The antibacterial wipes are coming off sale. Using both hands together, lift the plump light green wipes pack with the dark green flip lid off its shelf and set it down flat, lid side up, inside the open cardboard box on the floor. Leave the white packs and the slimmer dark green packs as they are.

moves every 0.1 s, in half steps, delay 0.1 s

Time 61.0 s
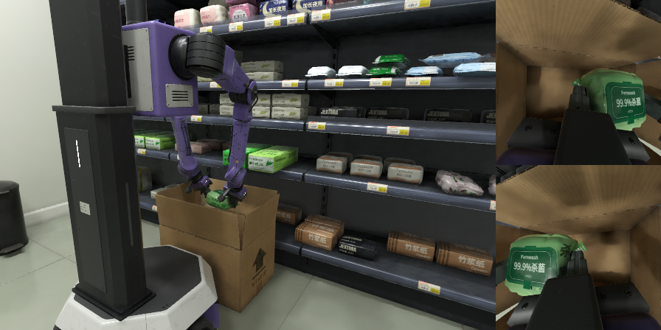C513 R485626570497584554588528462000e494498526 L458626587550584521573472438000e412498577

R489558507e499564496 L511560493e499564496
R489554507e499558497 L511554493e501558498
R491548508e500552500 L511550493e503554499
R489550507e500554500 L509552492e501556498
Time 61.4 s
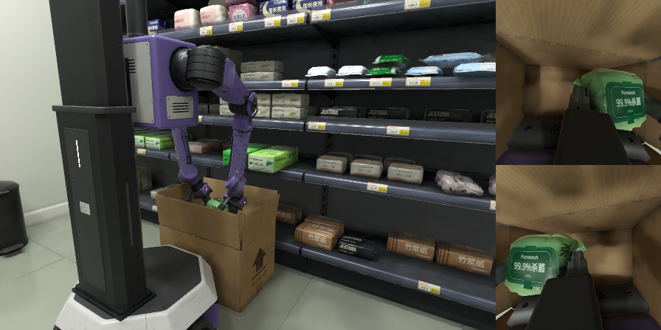C513 R485636570497584554588528462000e494508525 L458636587550584521573472438000e411508576

R489548507e500552500 L508550494e503554499
R489548509e500554500 L508550494e501554498
R489546507e500552500 L511548493e501552498
R489546507e500550500 L511548493e501552498
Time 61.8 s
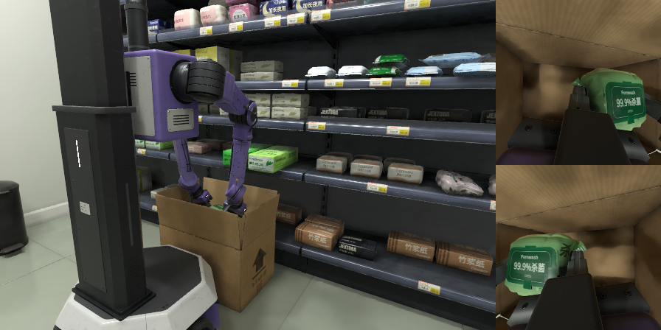C513 R485645570497584554588528462000e494516525 L458644587550584521573472438000e411516576

R489546507e500550500 L511548493e503550499
R489548507e500554500 L509550492e503554499
R489548509e500554500 L509550492e501554498
R491546508e500550500 L509546492e500550500
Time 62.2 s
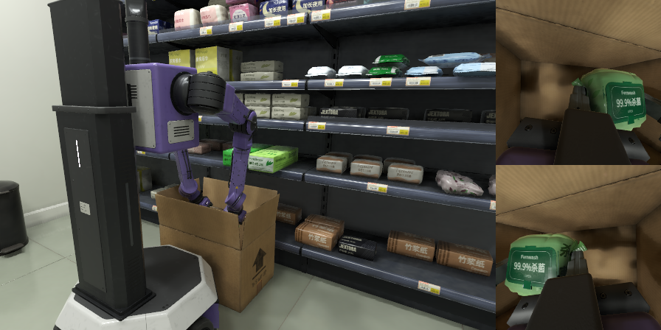C513 R485653570497584554588528462000e494525525 L458653587550584521573472438000e411525576

R491544508e500550500 L510546495e500550500
R489546507e500550500 L510548495e501550498
R489548507e500552500 L511550493e501552498
R489548507e500552500 L509550492e503554499
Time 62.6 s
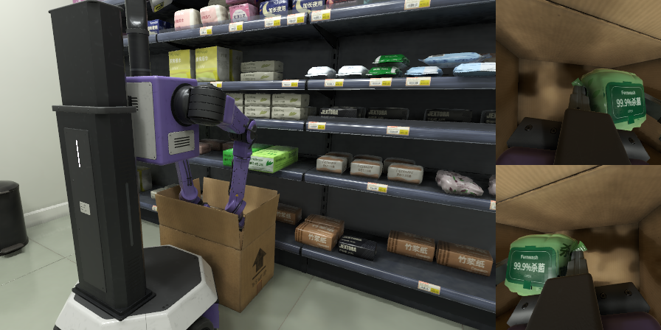C513 R485661570497584554588528462000e494533525 L458661587550584521573472438000e411533576

R489548507e500552500 L511550493e503554499
R489548507e499552502 L511550493e503552499
R489552509e500556500 L511552493e503556499
R489550509e500556500 L509552492e503556499
